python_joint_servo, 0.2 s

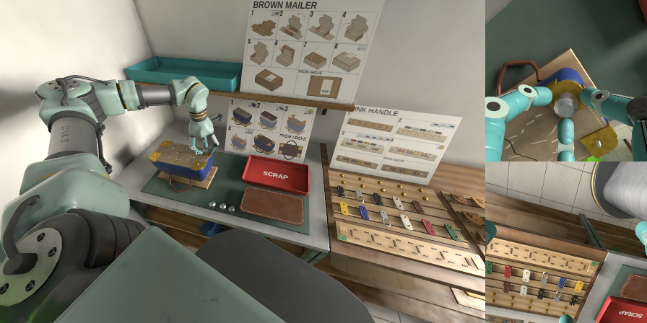R joints 110 72 -80 127 -121 140 95, 330 -348 1117, 0 0 -100, 0 100 0, 142, tips 0 -82 147, 71 41 147, -71 41 147. L joints 107 68 -114 101 -115 97 -77, 454 431 958, 0 0 -100, 19 -98 0, 34, tips 0 25 146, 22 -12 146, -21 -13 146. Torso joints 378. Base. Camera 94 41 1413, 59 35 -72, 50 -86 0
right.servo_j([1.921, 1.265, -1.400, 2.219, -2.106, 2.435, 1.665])
right.gripper.move(0.142)
right.move_thumb(0.000, -0.082, 0.147)
right.move_index(0.071, 0.041, 0.147)
right.move_middle(-0.071, 0.041, 0.147)
left.servo_j([1.864, 1.189, -1.984, 1.756, -2.011, 1.693, -1.350])
left.gripper.move(0.034)
left.move_thumb(0.000, 0.025, 0.146)
left.move_index(0.022, -0.012, 0.146)
left.move_middle(-0.021, -0.013, 0.146)
torso.move(0.378)
base.move(0.000, 0.000, 0.000)

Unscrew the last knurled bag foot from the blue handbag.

left.servo_j([1.921, 1.184, -2.062, 1.758, -1.970, 1.650, -2.063])
left.gripper.move(0.033)
left.move_thumb(0.000, 0.024, 0.146)
left.move_index(0.021, -0.012, 0.146)
left.move_middle(-0.020, -0.012, 0.146)
